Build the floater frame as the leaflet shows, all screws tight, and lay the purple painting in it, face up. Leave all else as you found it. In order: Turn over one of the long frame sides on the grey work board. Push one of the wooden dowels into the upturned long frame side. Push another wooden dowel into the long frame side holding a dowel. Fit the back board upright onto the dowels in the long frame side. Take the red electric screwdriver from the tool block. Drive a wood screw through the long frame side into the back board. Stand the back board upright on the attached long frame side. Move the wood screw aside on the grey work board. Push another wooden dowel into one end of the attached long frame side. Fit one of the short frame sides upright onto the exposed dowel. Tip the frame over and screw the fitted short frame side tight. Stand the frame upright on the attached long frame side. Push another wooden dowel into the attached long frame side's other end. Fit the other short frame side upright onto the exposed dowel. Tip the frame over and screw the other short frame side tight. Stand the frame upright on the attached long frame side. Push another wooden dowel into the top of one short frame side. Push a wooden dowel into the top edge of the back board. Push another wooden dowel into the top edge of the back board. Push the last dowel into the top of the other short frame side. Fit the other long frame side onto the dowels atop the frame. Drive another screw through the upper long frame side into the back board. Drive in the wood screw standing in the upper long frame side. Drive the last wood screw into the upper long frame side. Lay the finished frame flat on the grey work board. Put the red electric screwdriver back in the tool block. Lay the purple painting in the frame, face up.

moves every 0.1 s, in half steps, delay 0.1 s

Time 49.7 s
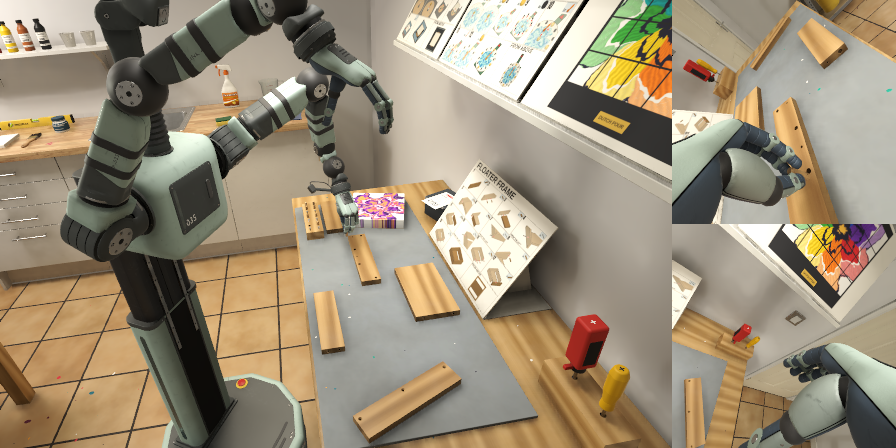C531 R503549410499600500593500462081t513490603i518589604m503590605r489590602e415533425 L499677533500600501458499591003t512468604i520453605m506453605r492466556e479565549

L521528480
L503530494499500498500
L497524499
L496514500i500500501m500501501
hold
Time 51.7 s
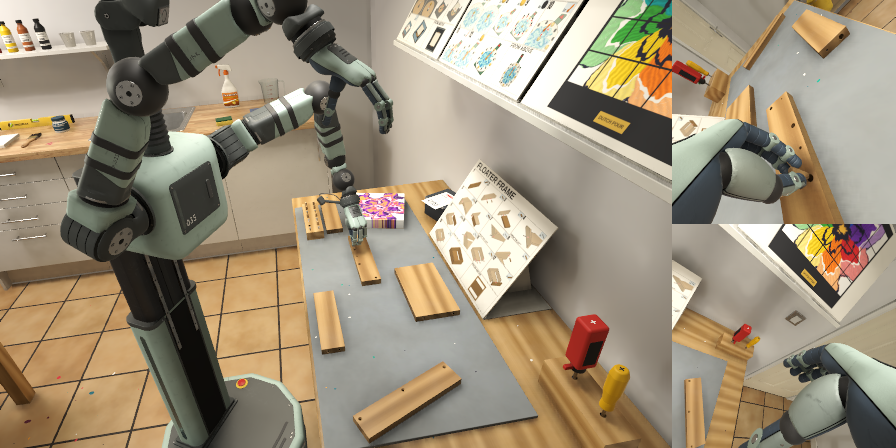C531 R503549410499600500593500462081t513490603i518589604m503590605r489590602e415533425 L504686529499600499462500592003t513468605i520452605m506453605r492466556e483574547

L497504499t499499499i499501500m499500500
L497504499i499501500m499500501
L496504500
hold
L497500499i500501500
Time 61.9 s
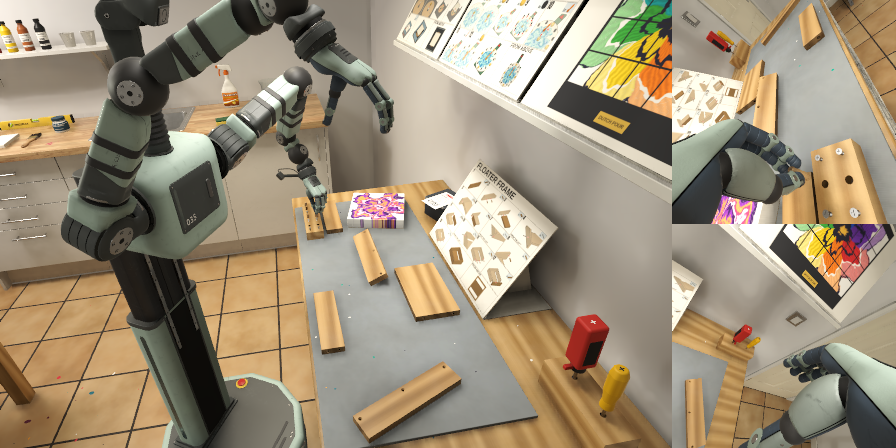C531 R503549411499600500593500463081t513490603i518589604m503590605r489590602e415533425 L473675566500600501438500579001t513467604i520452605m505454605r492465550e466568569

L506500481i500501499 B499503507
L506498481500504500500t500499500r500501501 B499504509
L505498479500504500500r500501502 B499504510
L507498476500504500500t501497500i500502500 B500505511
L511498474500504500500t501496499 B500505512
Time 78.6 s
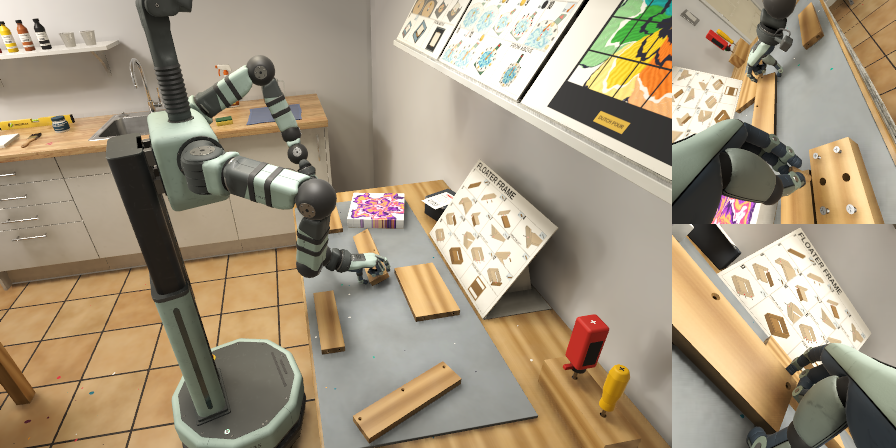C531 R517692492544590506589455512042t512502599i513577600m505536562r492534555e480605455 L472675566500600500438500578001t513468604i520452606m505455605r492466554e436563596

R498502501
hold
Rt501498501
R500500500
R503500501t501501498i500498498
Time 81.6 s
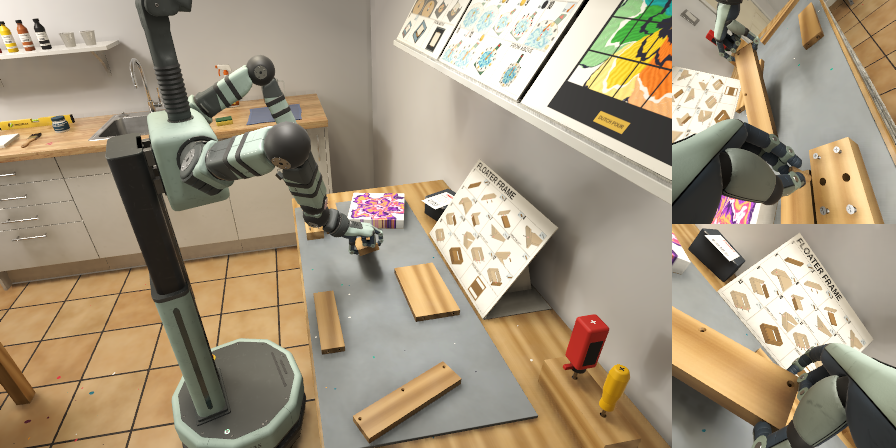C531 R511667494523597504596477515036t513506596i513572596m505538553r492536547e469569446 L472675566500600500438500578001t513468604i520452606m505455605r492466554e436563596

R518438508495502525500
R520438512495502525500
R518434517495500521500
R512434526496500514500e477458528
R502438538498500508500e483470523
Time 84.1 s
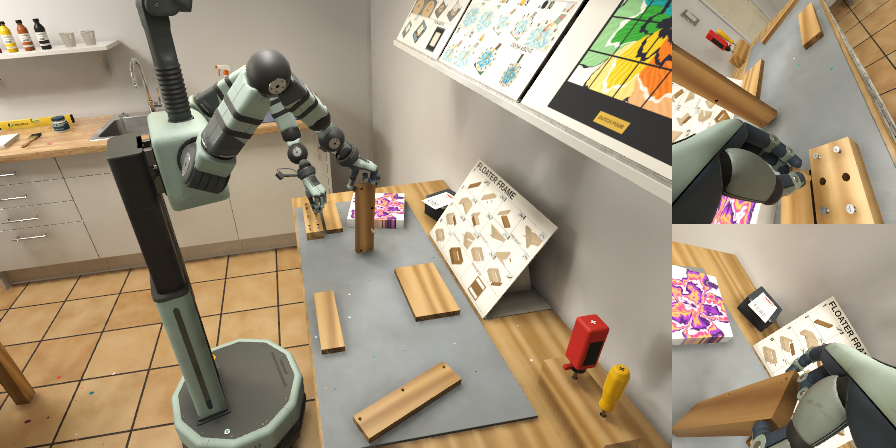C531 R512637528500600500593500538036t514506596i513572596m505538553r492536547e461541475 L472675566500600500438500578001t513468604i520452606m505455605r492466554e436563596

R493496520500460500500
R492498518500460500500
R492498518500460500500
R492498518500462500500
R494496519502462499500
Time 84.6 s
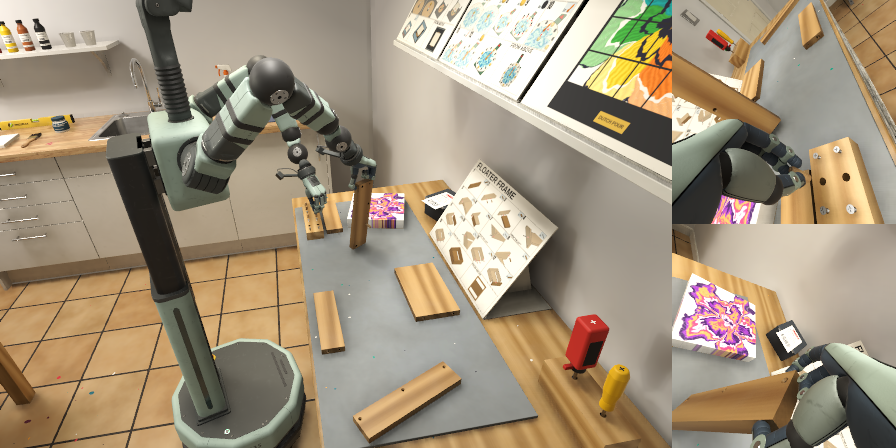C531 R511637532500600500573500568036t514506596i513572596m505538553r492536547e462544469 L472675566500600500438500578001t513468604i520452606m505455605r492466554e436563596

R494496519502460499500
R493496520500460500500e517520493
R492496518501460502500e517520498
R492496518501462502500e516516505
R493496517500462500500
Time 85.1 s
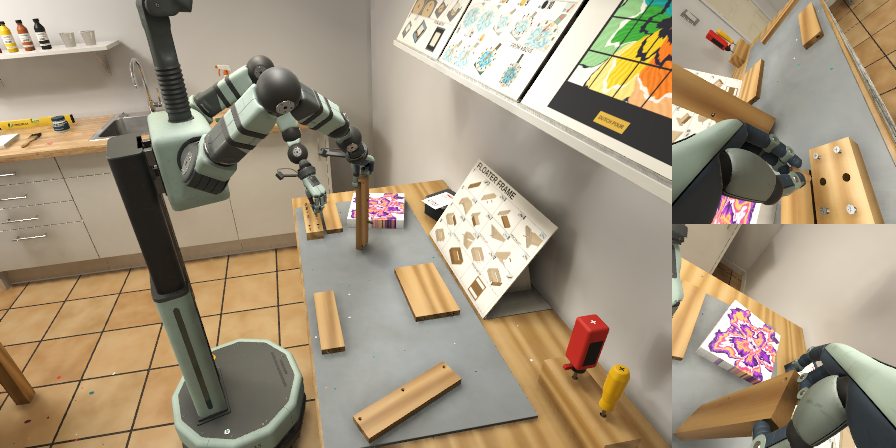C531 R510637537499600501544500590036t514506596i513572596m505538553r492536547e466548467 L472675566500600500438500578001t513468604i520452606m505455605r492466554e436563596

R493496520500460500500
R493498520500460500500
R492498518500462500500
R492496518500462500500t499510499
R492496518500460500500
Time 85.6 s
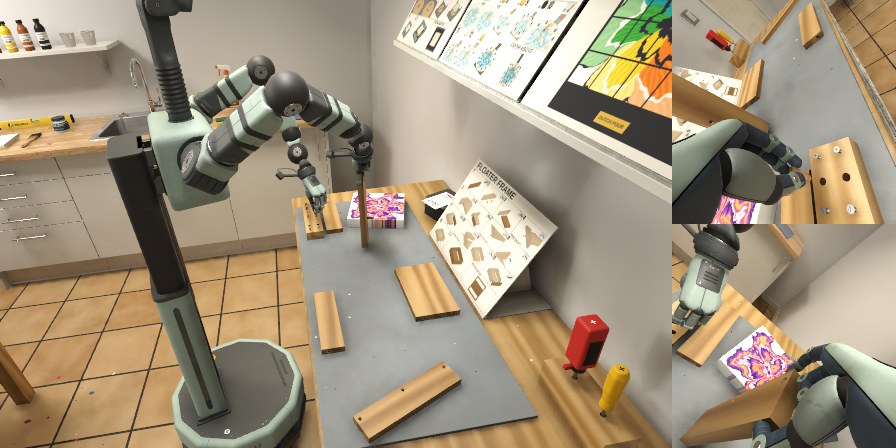C531 R509637542499600500511500599036t514506596i513572596m505538553r492536547e469551470 L472675566500600500438500578001t513468604i520452606m505455605r492466554e436563596

R493496520500460500500
R493496520500460500500
R494498519500462500500
R494498519500462500500
R492496518500462500500
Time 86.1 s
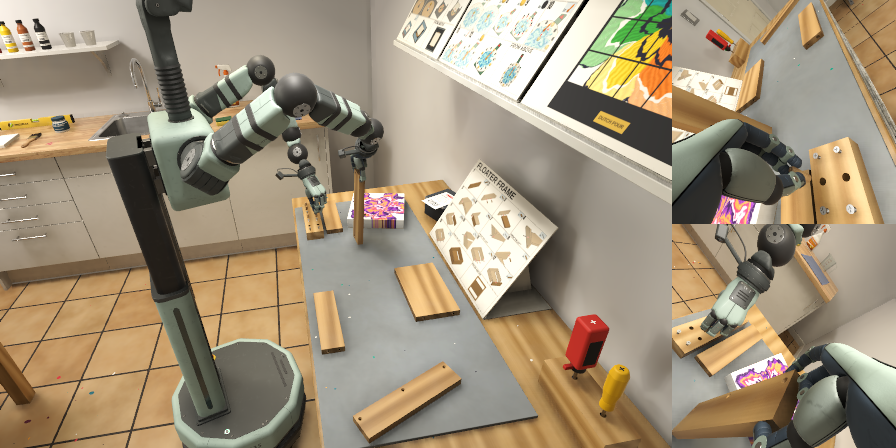C531 R508637547499600500475500597036t513507596i513572596m505538553r492536547e473553477 L472675566500600500438500578001t513468604i520452606m505455605r492466554e436563596

R492496518500460500500
R492496518500460500500
R492498518500462500500
R492498518500462500500
R493498517500460500500
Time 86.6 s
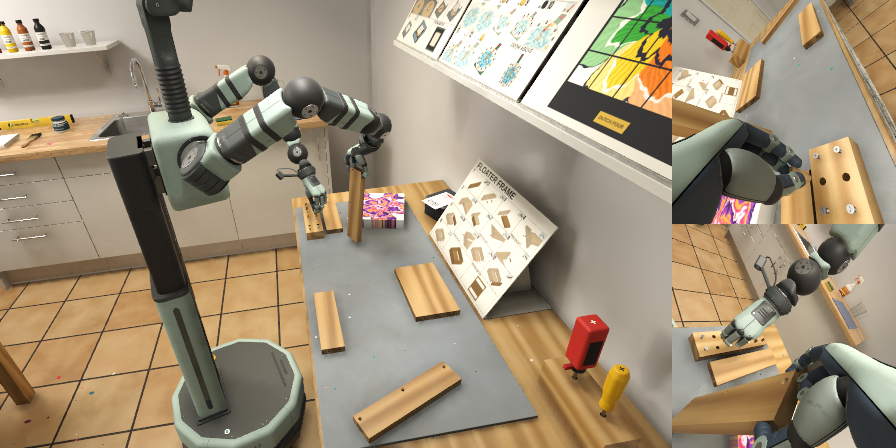C531 R507637551499600500442500582036t512507596i513572596m505538553r492536547e476557486 L472675566500600500438500578001t513468604i520452606m505455605r492466554e436562596

R494496519499460498500
R493496520499462498500
R492496518500462500500
R492498518500460500500
R493498517500460500500
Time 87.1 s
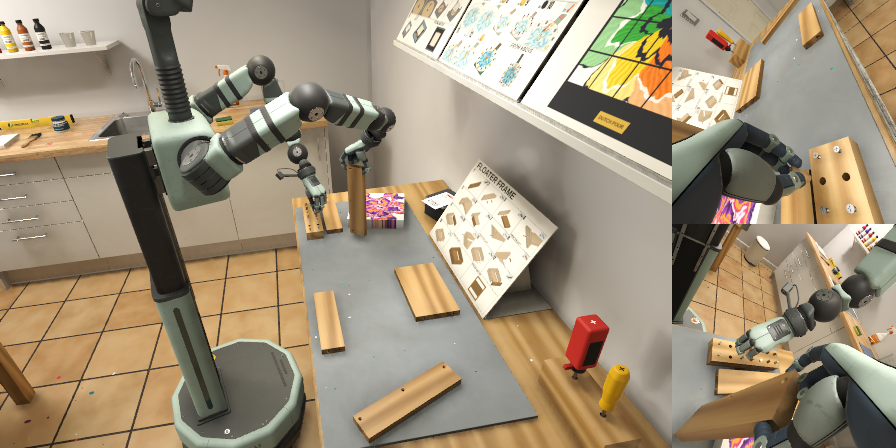C531 R506636556499600500417500556036t512507596i513572596m505538553r492536547e478563497 L472675566500600500438500578001t513468604i520452606m505455605r492466554e436562596

R493498517500462500500
R493496517500462500500
R492496518500460500500
R491496516500464500500t502510499
R491498509500476500500
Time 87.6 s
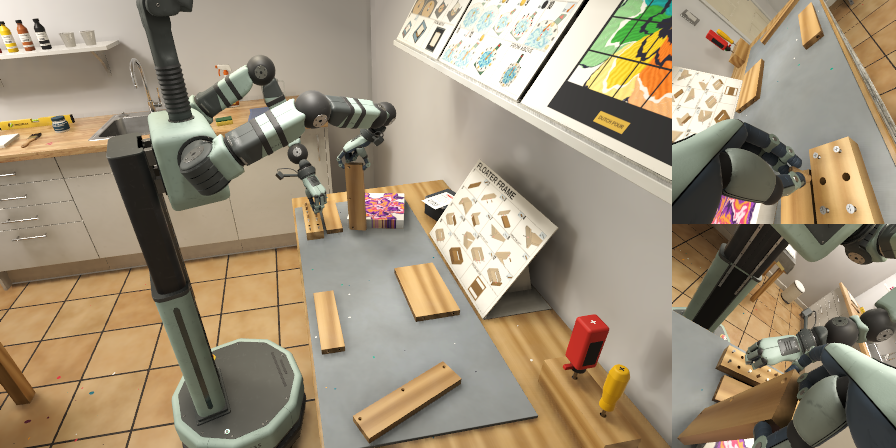C531 R505636561499600500403499523036t512507596i513572596m505538553r492536547e479571508 L472675566500600500438500578001t513468604i520452606m505455605r492466554e436562596

R495498503
hold
hold
hold
hold
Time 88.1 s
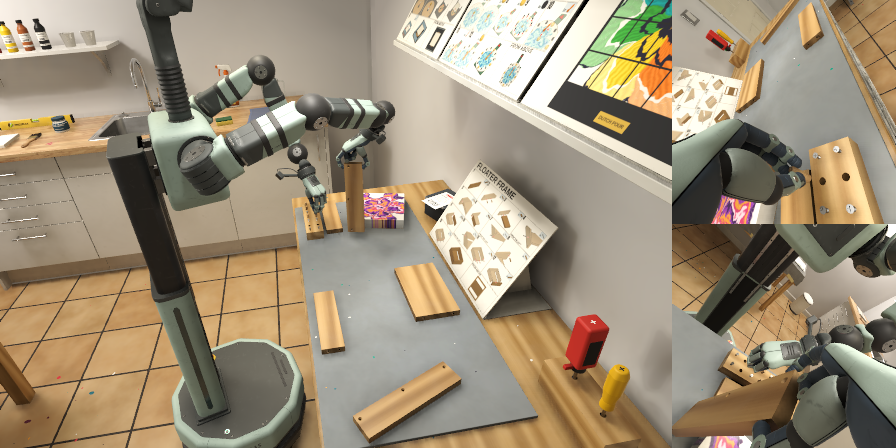C531 R505636562499600500401499516036t514506596i513572596m505538553r492536547e479573511 L472675566500600500438500578001t513468604i520452606m505455605r492466554e436562596

R496498497
hold
hold
hold
R494496506499484498500
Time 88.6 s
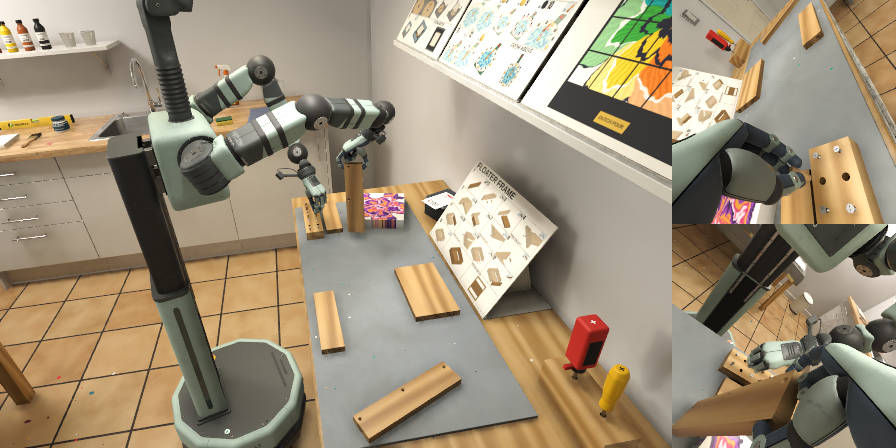C531 R505636562499600500401499516036t514506596i513572596m505538553r492536547e479573511 L472675566500600500438500578001t513468604i520452606m505455605r492466554e436562596

R493496513499468498500
R490498519500460500500
R492500518500464500500
R492506511500474500500
R494512501
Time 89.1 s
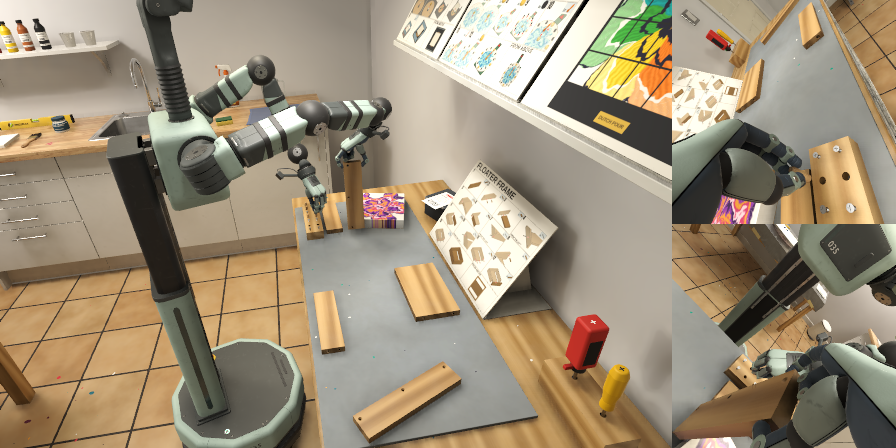C531 R504637566500600500401500489036t514506596i513572596m505538553r492536547e477579518 L472675566500600500438500578001t513468604i520452606m505455605r492466554e436562596

R495516496t499510499
R497516490
R500510475
R502502458
R503500446
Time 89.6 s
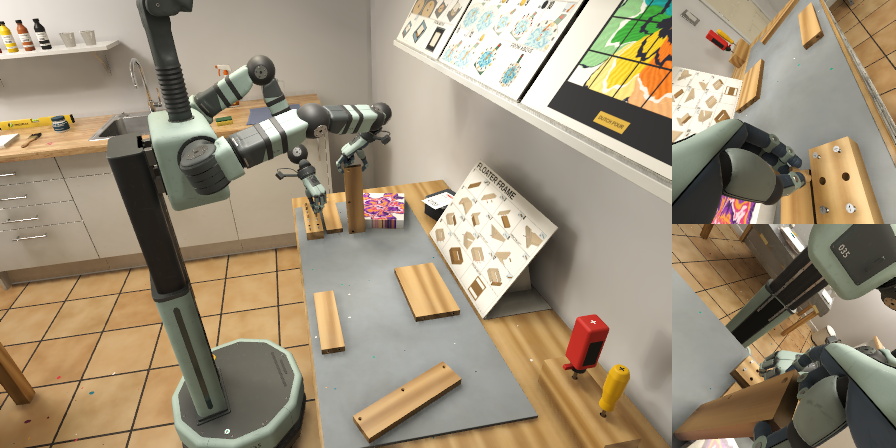C531 R505640563500600499401500487036t512507595i513572596m505538553r492536547e478581519 L472675566500600500438500578001t513468604i520452606m505455605r492466554e436562596

R503502442
R504504441e504474470
R505508445
R505512445
R505516445
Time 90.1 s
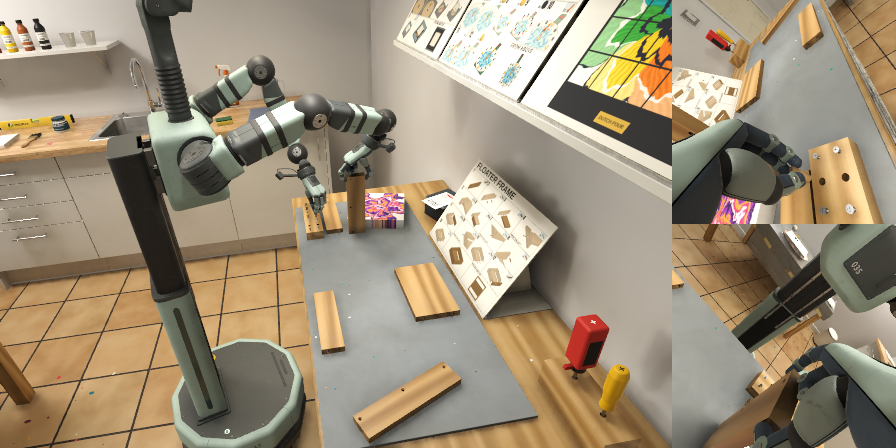C531 R506641548500600500401500487036t512507595i513572596m505537552r492536547e479573510 L472675566500600500438500578001t513468604i520452606m505455605r492466554e436563596

R507522442
R507528437
R507534433
R508538430t502510499
R509540432
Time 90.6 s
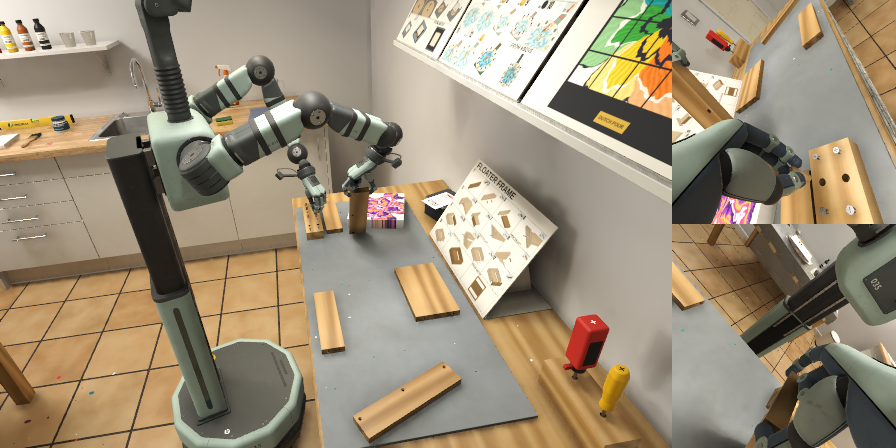C531 R508647531499600501401499487036t511507595i513572596m505537552r492536547e480570503 L472675566500600500438500578001t513468604i520452606m505455605r492466554e436563596

R508540434
R506540435499498498500i500498498
R505540438t501507494i501493494
R501526461t500507494
R499510485t499497497i499502499m500500502r500500501
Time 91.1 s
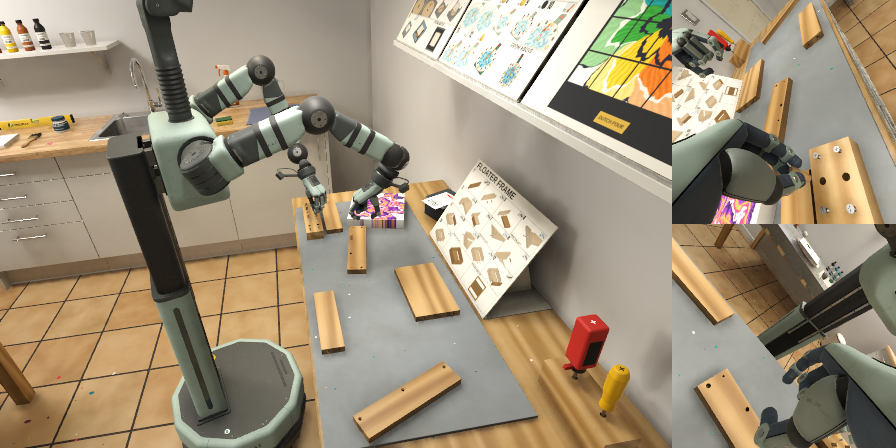C531 R511658514500600500401500487016t514520592i515559591m505538553r492536547e482572501 L472675566500600500438500578001t513468604i520452606m505455605r492466554e436562596

Rt500497500i500498502m500499510r500498508
Rt501500501i500497502
Rt501503500
R496498500t500505500i500495500
Rt500505500i500495500
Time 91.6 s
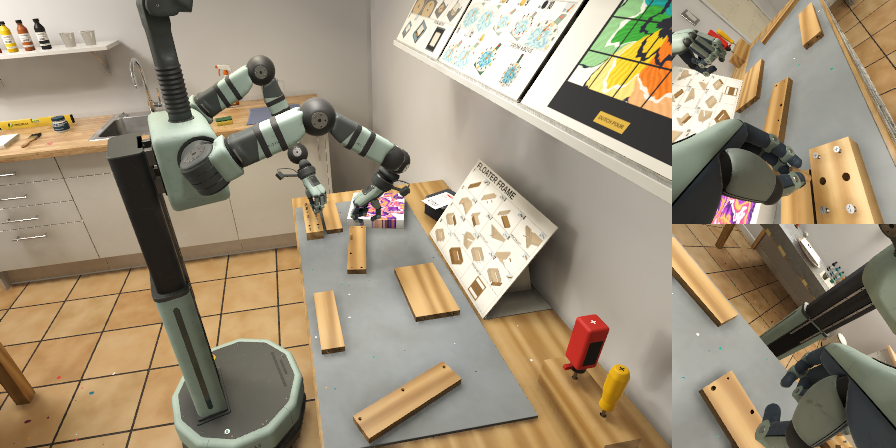C531 R511658514500600500401500486013t514521591i515555592m505536562r492534555e482573500 L472675566500600500438500578001t513468604i520452606m505455605r492466554e436562596

Ri500495500
Ri501494500
Rt500503500i501494500
Rt500503500i501494500
Rt500503500i500494499
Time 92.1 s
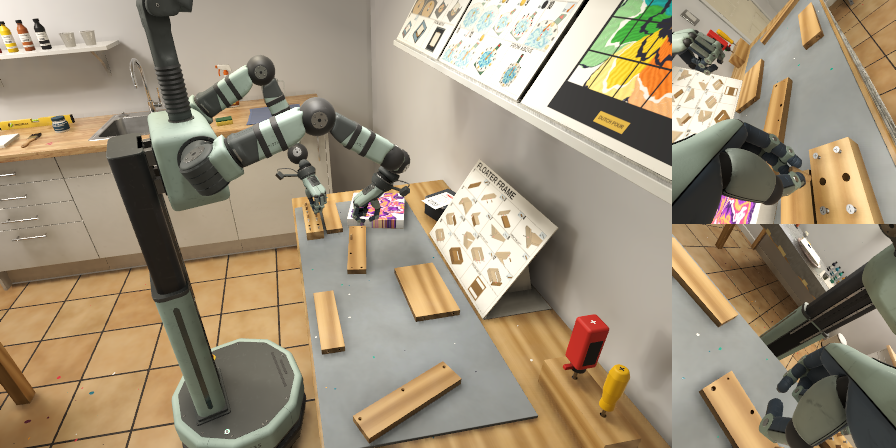C531 R511658514500600500401500486003t514526591i516547592m505536562r492534555e482573500 L472675566500600500438500578001t513468604i520452606m505455605r492466554e436563596

Rt500503500i500496499
Rt500504500
Rt507505501i499506504m500500502
Rt525516500i497529510m499505522r500500511
Rt536528492i500556504m498538542r498514536
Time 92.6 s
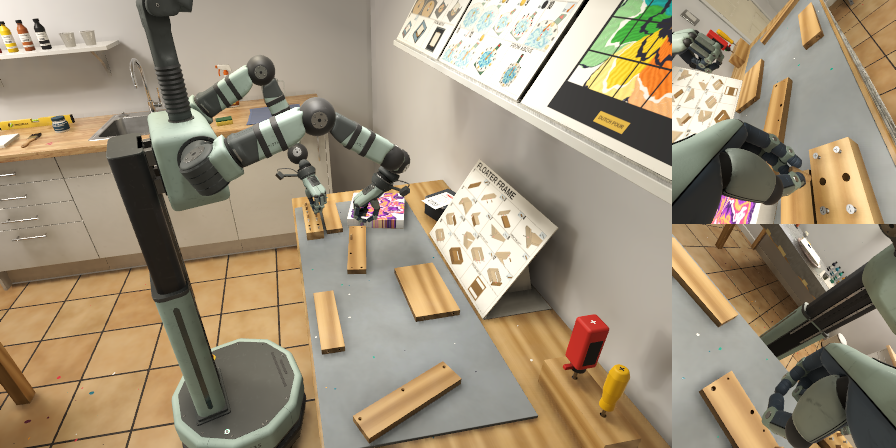C531 R511658514500600500401500486000t518532592i515546594m505536564r492534555e482573500 L472675566500600500438500578001t513468604i520452606m505455605r492466554e436563596

Rt533539481i507567487m497576532r495555543
Rt514543472i507546484m498586502r494581520
Rt497534475i507521488m501560481r495575491
Rt492520484i503507494m502517490r499535487
Rt492507496i500498503m501499500r500509494
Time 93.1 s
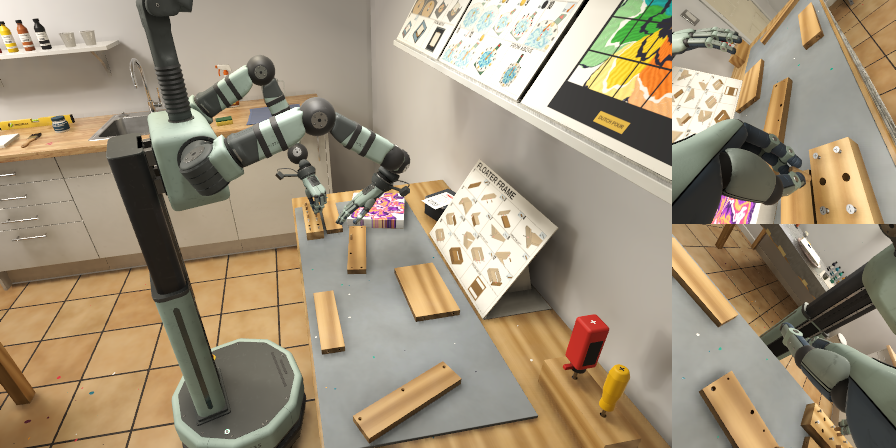C531 R511658514500600500401500486025t553583564i521615587m503625590r485613589e482573500 L472675566500600500438500578001t513468604i520452606m505455605r492466554e436563596

Rt496491507i494476517m500472515r501487509
Rt492478512i492448523m500432505r503449512
Rt484466509i495432515m501421478r505423487
Rt475461499i498447504m502443462r505434460
Rt478470495m501477468r503467457
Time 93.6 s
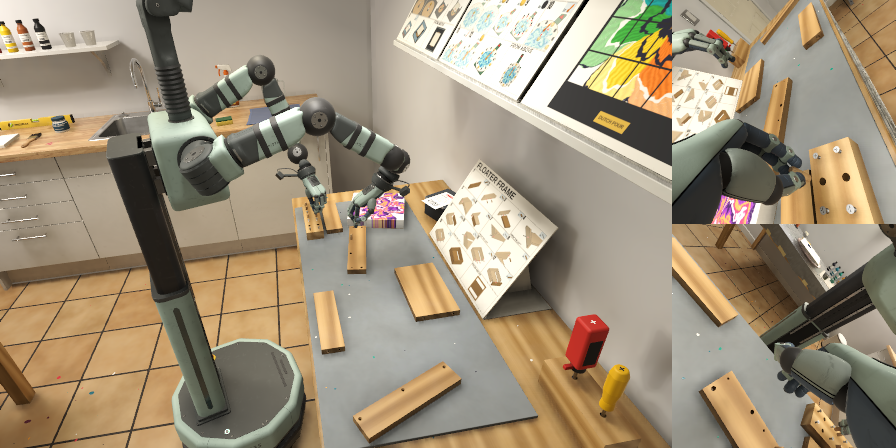C531 R511658514500600500401500486000t537563573i514559608m504547589r490551592e482573500 L472675566500600500438500578001t513468604i520452606m505455605r492466554e436563596

Rt486481497m501495486
Rt494493498i500496499m500498494
Rt498497499i501496499m500500495r500500498
R495504507501508502500t498498498i500499500r500500499
R492510515501516506500t499499499i500499500
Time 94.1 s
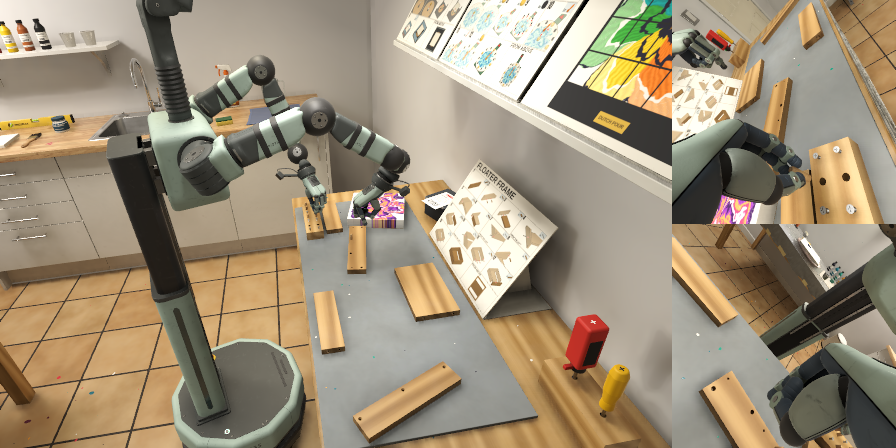C531 R511659514500600500401500487000t520538568i514541605m505537564r491534556e482573500 L472675566500600500438500578001t513468604i520452606m505455605r492466554e436563596

R490518524500526509500t498500499
R488524529501532511500t499500500
R489526533501534511500
R489526533502534512500
R488524532502534512500
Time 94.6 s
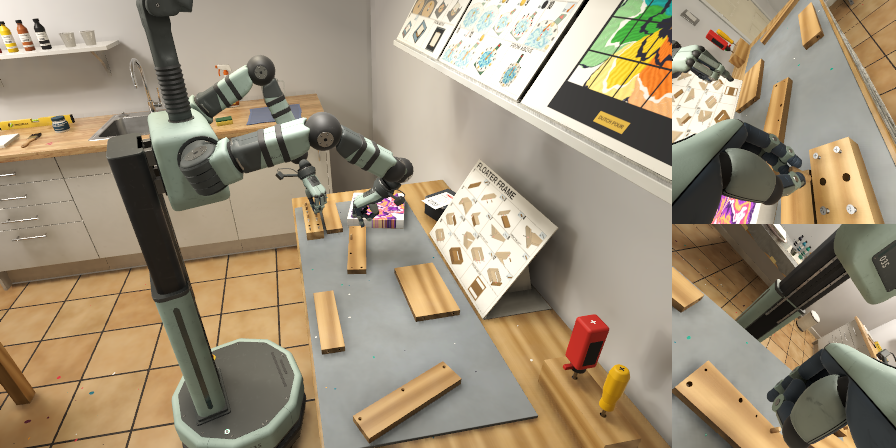C531 R509664521491600502401491512000t518537568i514540605m505537563r491534556e485580494 L472675566500600500438500578001t513468604i520452606m505455605r492466554e436563596

R488524532501536511500
R488524532503536510500
R486524533503534510500
R488526532501534511500
R489526533502534512500
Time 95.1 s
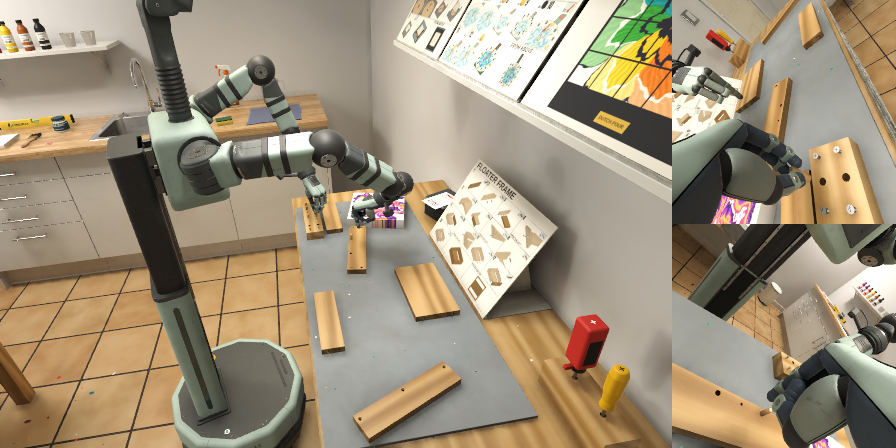C531 R506671530482598508411480542000t518537568i514540605m505537563r491534556e487589488 L472675566500600500438500578001t513468604i520452606m505455605r492466554e436562596

R489526533502536512500
R488524532501536511500
R486524533501534511500
R488524532501534511500
R487520527503530510500
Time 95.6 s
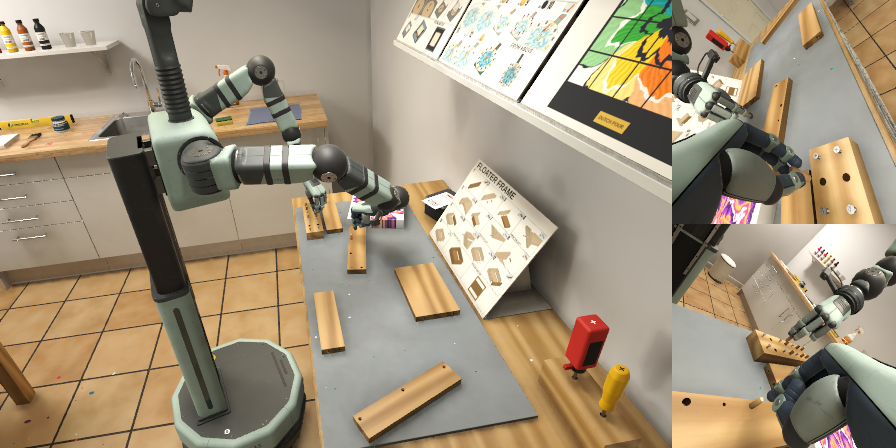C531 R504678539475595516432471567000t518537568i514540605m505537563r491534556e487597484 L472675566500600500438500578001t513468604i520452606m505455605r492466554e436562596

R491516521502524508500
R493510513500514504500
R494502506
hold
hold
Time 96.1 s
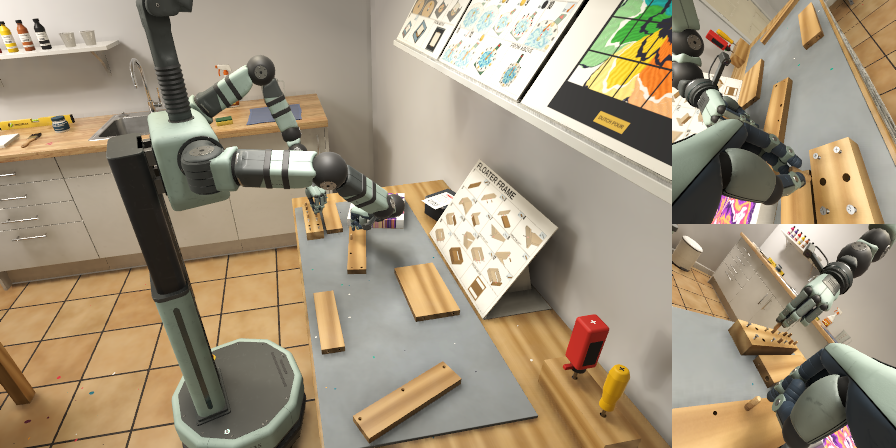C531 R503681542473594520444467576000t518537568i514541605m505537563r491534556e487601482 L472675566500600500438500578001t513468604i520452606m505455605r492466554e436563596

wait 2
R493504504
R490510507
R487514509
R487514509502500499500
R489512506
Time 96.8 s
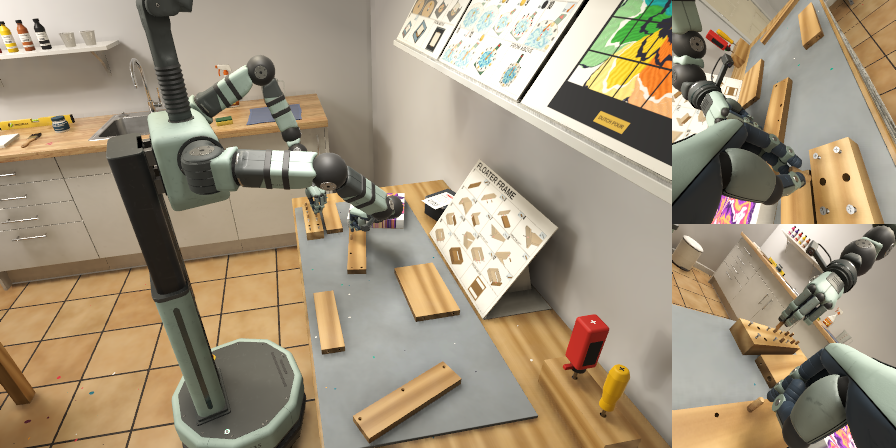C531 R502683543473594520443467576000t518537568i514541605m505537563r491534556e487602483 L472675566500600500438500578001t513468604i520452606m505455605r492466554e436563596

R493510504
R496510502
R496510500
R497508499
R497512499
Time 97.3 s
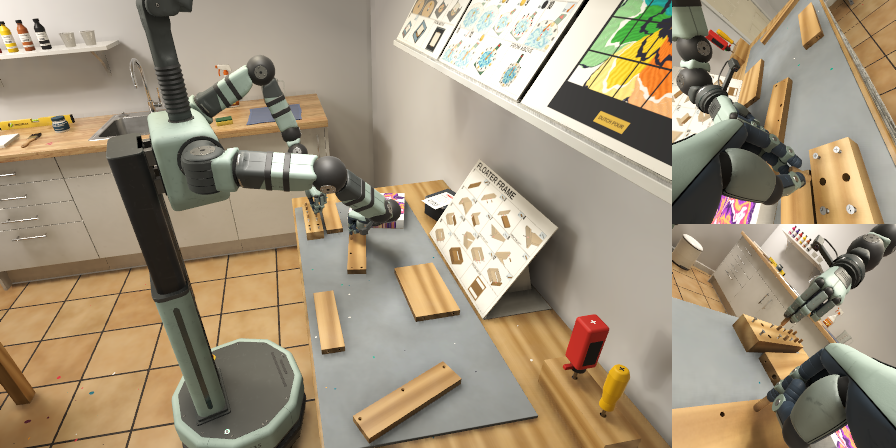C531 R501686544473594521443467575000t518537568i514540605m505537563r491534556e487604484 L472675566500600500438500578001t513468604i520452606m505455605r492466554e436563596

R495514498
R495518498
hold
hold
R496516497
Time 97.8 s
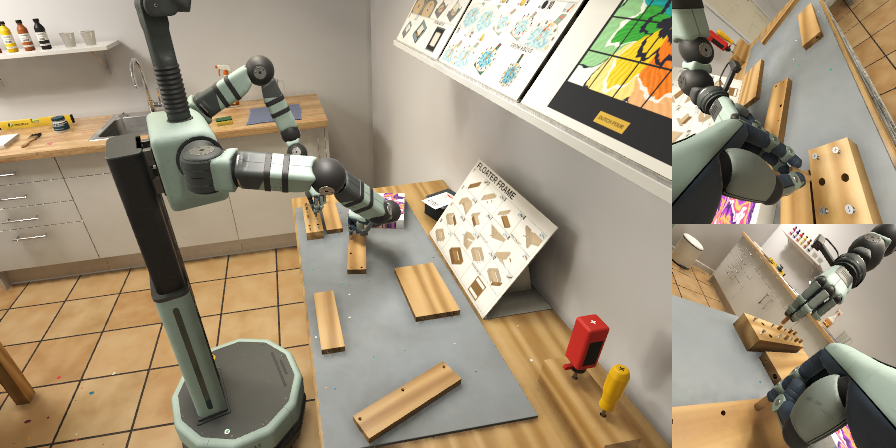C531 R501687545473594522443466575000t518537568i514540605m505537563r491534556e487606484 L472675566500600500438500578001t513468604i520452606m505455605r492466554e436563596

hold
hold
R495516498
R494520497
R495522496
R495524496
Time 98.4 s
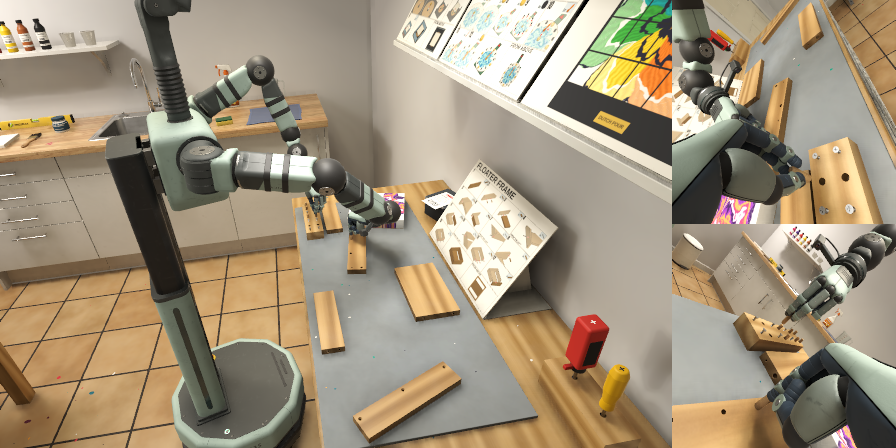C531 R501687545473594522443466575000t518537568i514540605m505537563r491534556e487606484 L472675566500600500438500578001t513468604i520452606m505455605r492466554e436563596

R494526494
R493528495i500499500
hold
hold
R494522494
R494518494
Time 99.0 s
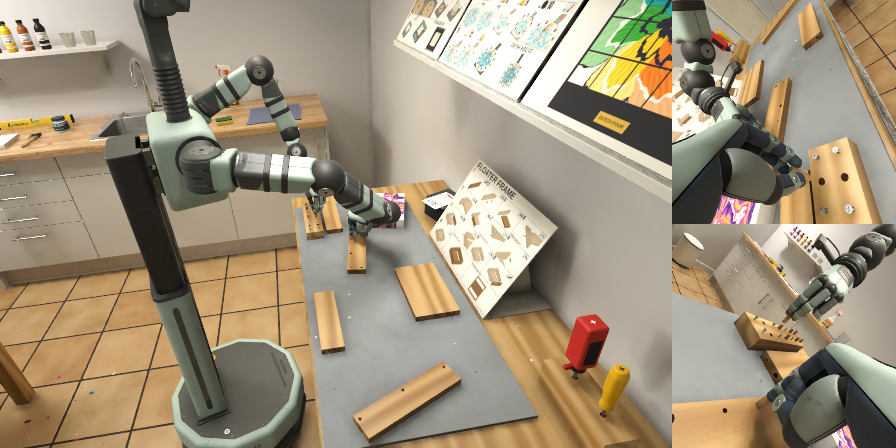C531 R501687545473594522443466575000t518537568i514540604m505537563r491534556e487607484 L472675566500600500438500578001t513468604i520452606m505455605r492466554e436563596

R495510496
R493504495
R494498497
R494490497
R495480498
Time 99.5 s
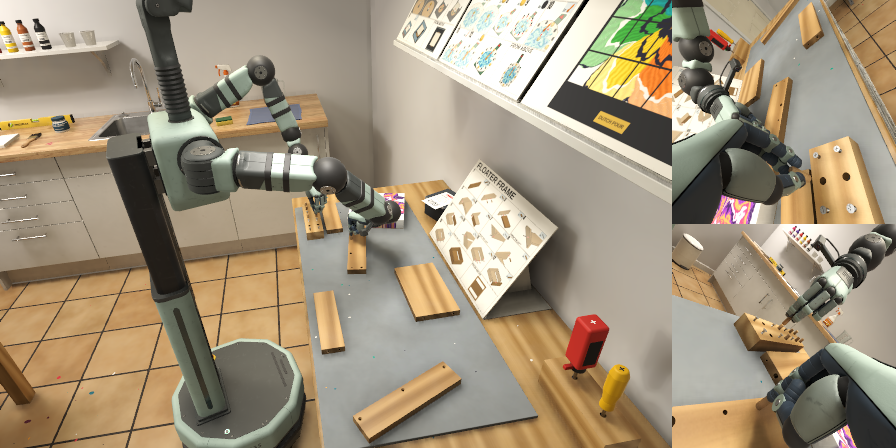C531 R501687544473594521443467575000t518537568i514540605m505537563r491534556e487605484 L472675566500600500438500578001t513468604i520452606m505455605r492466554e436563596

R496472497
R497472499i500501500
R496478500
R496486502
hold
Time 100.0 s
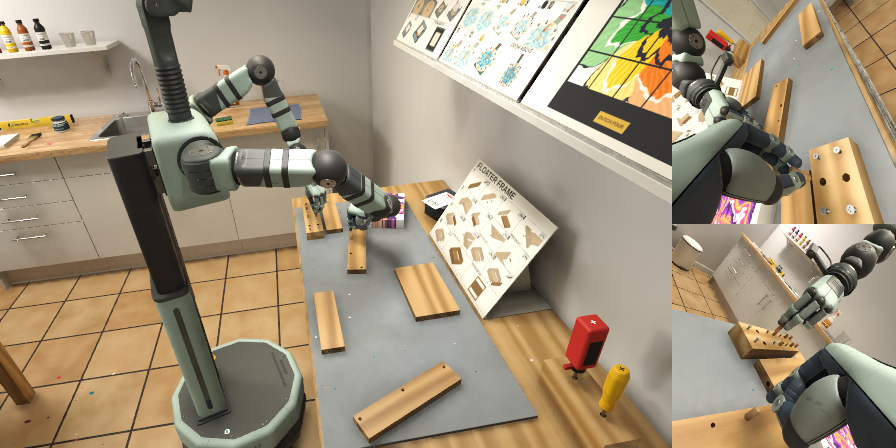C531 R500681544473594521443467575000t518537568i515538604m505537563r491534556e487600482 L472675566500600500438500578001t513468604i520452606m505455605r492466554e436562596

Ri500501500
hold
Ri500501500
Ri500501500
hold
R496500502i500501500
hold
R496498502i500501500
hold
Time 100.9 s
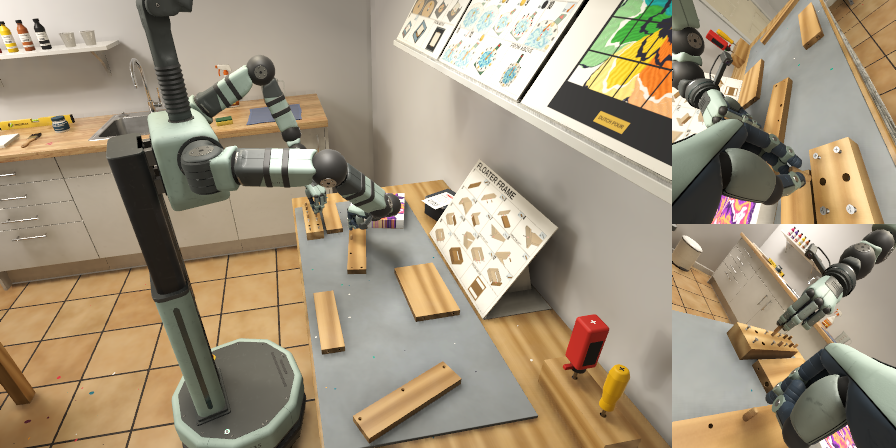C531 R501681544473594521443467575000t518537568i515537604m505537563r491534556e487599482 L472675566500600500438500578001t513468604i520452606m505455605r492466554e436562596

hold
R496510505i500501500
R495520507
R496524509498500501500
R497520506
R495516503
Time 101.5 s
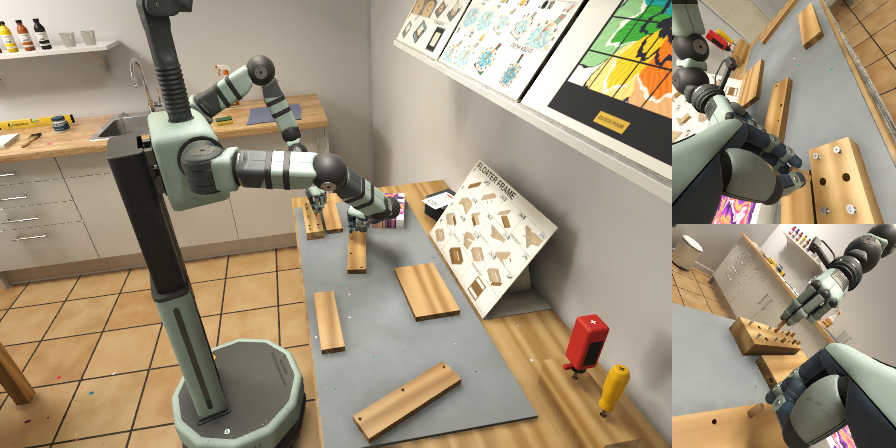C531 R500685545472594520443467576000t518537568i515537603m505537563r491534556e487603484 L472675566500600500438500578001t513468604i520452606m505455605r492466554e436562596

R494512501
R496510500
R496512500
R495514498
R496520497i499502501
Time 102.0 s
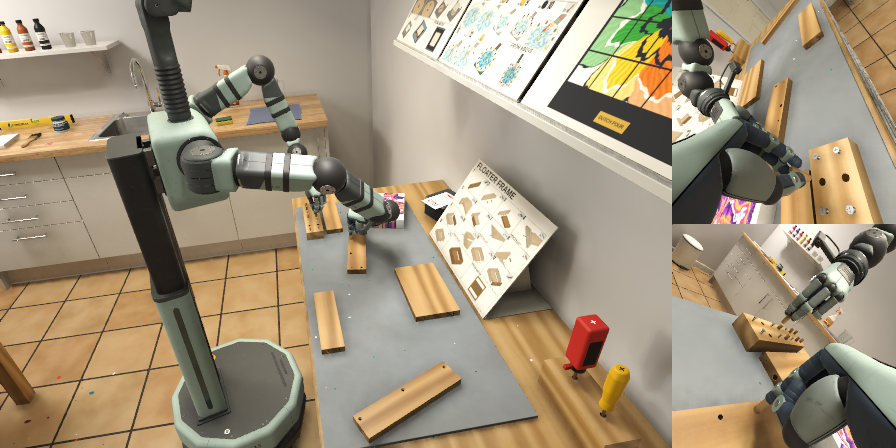C531 R500687546473594521443467575000t517536568i515536603m505537563r491534556e487605485 L472675566500600500438500578001t513468604i520452606m505455605r492466554e436562596

R496524497i499503501
R495528496498502501500i499504501
R494534497
R494538494i499505502
hold
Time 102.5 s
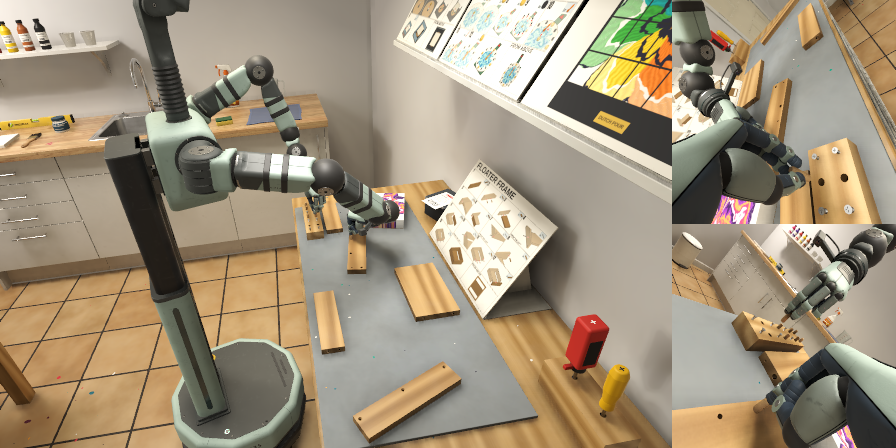C531 R500687546473594522443466575000t517536568i515536603m505537563r491534556e487607485 L471674566500600500438500578001t513468604i520452606m505455605r492466554e436563596

R494538494i498506502
Ri498507502
Ri498508502
R493536495i498507502
R498498501i499503501
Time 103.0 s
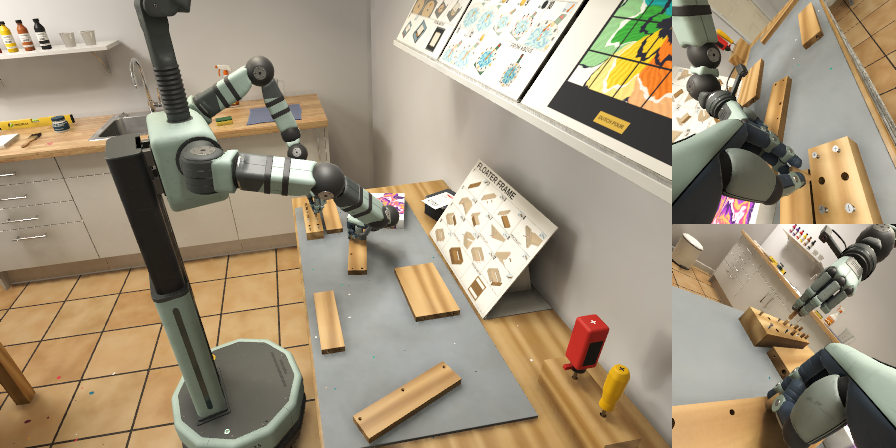C531 R500691545472594521444467576000t518537568i514541605m505537563r491534556e486610486 L472675566500600500438500578001t513468604i520452606m505455605r492466554e436563596

R496488500
R496478502i499500500
R499464503i500498499
R499450503i501497499
R498438501
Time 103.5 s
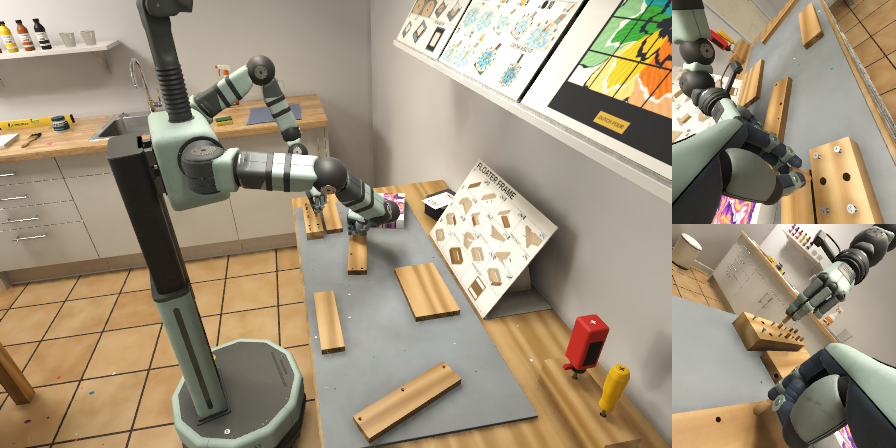C531 R500686546472594521444467576000t518537568i514542605m505537563r491534556e487605485 L472675566500600500438500578001t513468604i520452606m505455605r492466554e436563596

R499432494499506498500i500498500
R502432487496514497500
R509436479492524498500i500499500e492434456
R513440473490532499500
R513440470489536497500
